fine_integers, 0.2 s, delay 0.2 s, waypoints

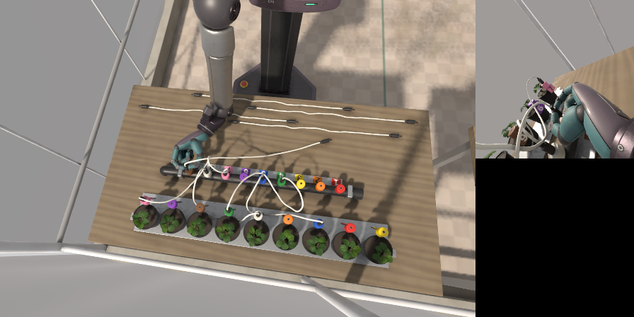R 665 -233 88, 97 16 -21, 16 -99 0, 0, tips 17 36 105, 19 58 107, 6 45 63, -10 44 56, -22 42 50. Base. Camera 865 16 909, -30 -11 -95, -15 99 -7
66484,-23337,8789,-23597,-1833,-19059,47,1699,3593,10550,1870,5764,10737,634,4515,6274,-1023,4358,5560,-2195,4169,5038,0,0,0

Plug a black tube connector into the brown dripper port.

66345,-23224,7950,-23602,-1837,-19063,0,1921,4885,9954,2174,4251,9631,636,4513,6283,-1036,4376,5551,-2213,4252,5043,-1,0,-6
